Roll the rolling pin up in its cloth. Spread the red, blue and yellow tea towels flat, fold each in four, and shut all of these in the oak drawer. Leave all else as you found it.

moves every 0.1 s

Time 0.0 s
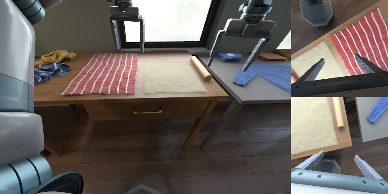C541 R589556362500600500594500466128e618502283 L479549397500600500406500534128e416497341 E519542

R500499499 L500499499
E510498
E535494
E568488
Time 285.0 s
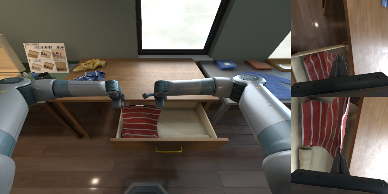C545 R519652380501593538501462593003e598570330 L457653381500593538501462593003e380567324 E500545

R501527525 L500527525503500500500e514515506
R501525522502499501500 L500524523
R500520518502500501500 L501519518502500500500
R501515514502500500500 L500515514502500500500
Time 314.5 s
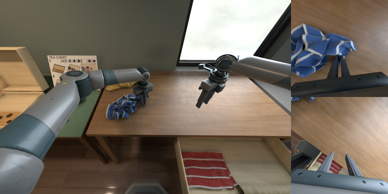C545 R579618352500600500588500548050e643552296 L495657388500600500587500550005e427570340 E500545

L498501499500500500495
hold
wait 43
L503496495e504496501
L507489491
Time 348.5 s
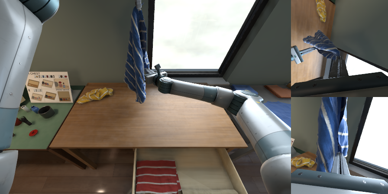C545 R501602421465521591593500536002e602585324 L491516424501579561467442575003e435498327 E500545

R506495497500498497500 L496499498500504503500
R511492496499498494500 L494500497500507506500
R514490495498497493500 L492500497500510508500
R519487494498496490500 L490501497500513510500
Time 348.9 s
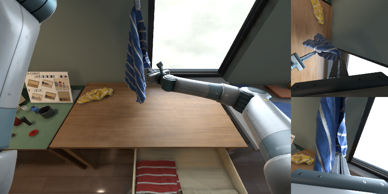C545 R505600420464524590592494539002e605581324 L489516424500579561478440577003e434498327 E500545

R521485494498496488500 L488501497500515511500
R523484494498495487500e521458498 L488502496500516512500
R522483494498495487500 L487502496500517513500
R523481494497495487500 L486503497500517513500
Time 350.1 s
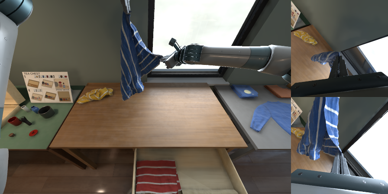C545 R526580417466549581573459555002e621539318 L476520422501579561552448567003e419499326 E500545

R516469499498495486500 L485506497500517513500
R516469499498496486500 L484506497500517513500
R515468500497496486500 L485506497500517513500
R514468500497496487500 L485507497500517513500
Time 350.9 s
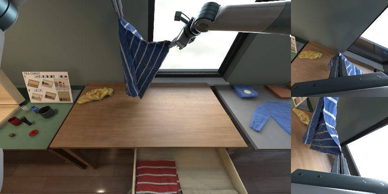C545 R536559418475563574550443565002e618512312 L467525422501579561588470538003e409502325 E500545

R507472500498495486500 L489505498500517513500e492502498
R505474500498496487500 L489506498500517513500
R505475500498496487500 L490505498500517513500
R504476500498496487500 L491505498500517513500
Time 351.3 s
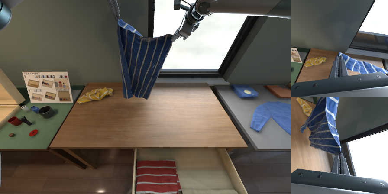C545 R538550418482568571537438569002e613505311 L463527422501579561597484518003e405503324 E500545

R504476500498496488500 L491505498500517513500
R503478501498496488500 L491505498501517514500
R503478501498496488500e479485503 L491504498501517514500
R503478501498495487500 L492504498500517513500
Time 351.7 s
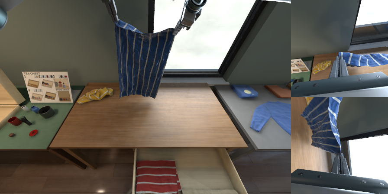C545 R540543419488572568524436573002e608500312 L460529421501579562600501498003e402504324 E500545

R503479501498495487500 L492504498500517513500
R503479501498496487500 L493504499500517513500
R502481501498496488500 L494504499500517513500
R502483501499496489500 L495504499500515512500
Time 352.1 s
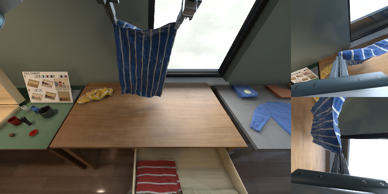C545 R541536420496576565510435576002e601495312 L458531422501579561596516478003e400505323 E500545

R502485500499496490500 L496503498500513510500
R502488500499497492500 L497502498500510508500
R502491499499498494500 L498501498500508506500e500500500
hold
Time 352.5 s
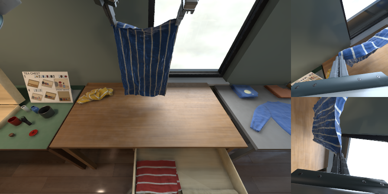C545 R541532421500577564501436577002e597492313 L457532422501579561591525466003e399505323 E500545

L499499498
R500499499
L500499498
hold
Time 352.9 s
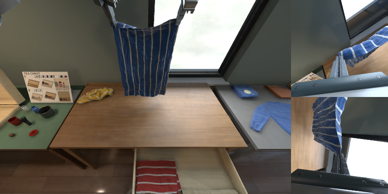C545 R542532421501577564501436577002e597492313 L457532422501579561590525466003e398505323 E500545

hold
hold
hold
L501499498
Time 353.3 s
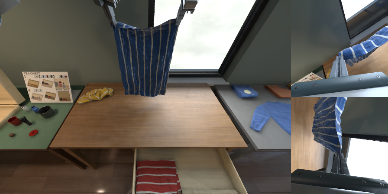C545 R541532421501577564501436577002e597492313 L457532422501579561590525466003e398505323 E500545

R501499498
hold
L501499499
hold
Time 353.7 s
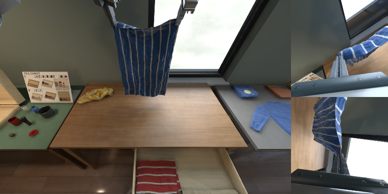C545 R542532421501577564501436577002e597492313 L457532422501579561590525466003e398505323 E500545

hold
R500498498
hold
hold
R500499498
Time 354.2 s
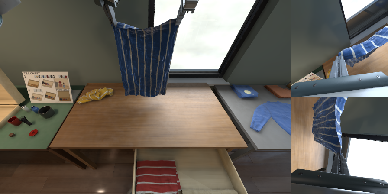C545 R542532421501577564501436577002e597492313 L457532422501579561590525466003e399505323 E500545

hold
hold
hold
hold
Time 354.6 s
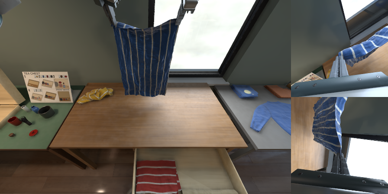C545 R542532421501577564501436577002e597492313 L457532422501579561590525466003e399505323 E500545

hold
hold
hold
R500499502501500500500 L500498501502500501500
R500499506502500500500 L500498505503500500500
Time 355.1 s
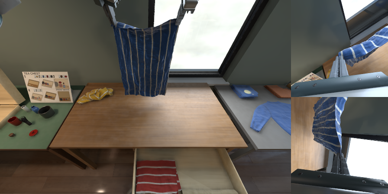C545 R542532421501577564501436577002e597492313 L457532422501579562590526466003e399505323 E500545

R500499511504500500500 L500499511504500500500
R501499516505500499500 L499500517505500500500
R501499522506500499500e490507509 L499500522507500500500
R501500527508500500500e489508510 L499500527509499499500
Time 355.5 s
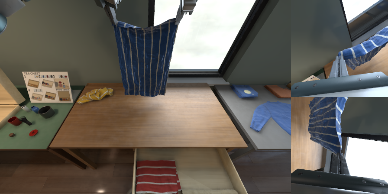C545 R542533426501574568501432574002e595494315 L457532428501575566590528467003e400507324 E500545

R501501532510500500500 L499501532510499499500
R501502536511500500500 L500501536512499499500
R501502538511500500500 L500503538513499499500
R501503539512500500500 L500503539513499499500
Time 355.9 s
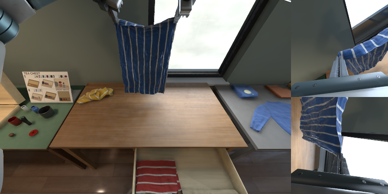C545 R542533439501565576501424565002e592497319 L457533440501566575591530472003e402511327 E500545

R501504539512500500500 L499504539513499499500e513516512
R501505539512500500500 L500504539513499499500e515516512
R500505538511500500500 L500505538512499499500
R500507537511500500500 L500507537511499498500
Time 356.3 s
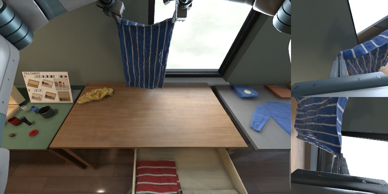C545 R543536453501555583501417555002e588504324 L457536454501555583592532478003e406516330 E500545

R500508537511500500500e478524517 L500509537511499498500
R500510536511500500500 L500511536511500499500
R501511536511500500500 L500511535511499499500
R500512534510500500500 L500512534510499499500
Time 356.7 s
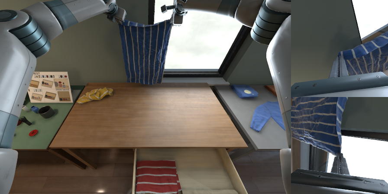C545 R543539466501545589501411545002e581512329 L457539467501545589593533482003e412523334 E500545

R500512531510500500500 L500512531510499498500
R500512527509500500500 L500511527509500499500
R500510521508500500500 L500510522508500499500
R500508517506500500500 L500508517506499499500
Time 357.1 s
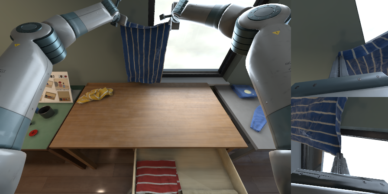C545 R543544477501536593501407536002e575521333 L457544478502535594593533486003e419530337 E500545

R500506512505500500500 L500506512505499499500
R500505507 L500504508
R501502502 L500502503502500500500
hold
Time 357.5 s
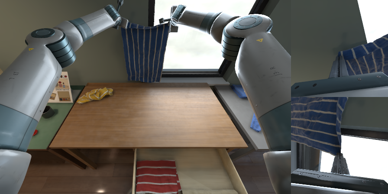C545 R543546482501532595501405532002e571526335 L458546483501532595594533488003e425533339 E500545

R500499497
R500498496501500500500
hold
hold
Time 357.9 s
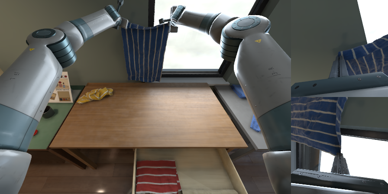C545 R543546482501531595501405531002e570526336 L458546483501531595594533488003e425534339 E500545

hold
hold
hold
R500499495
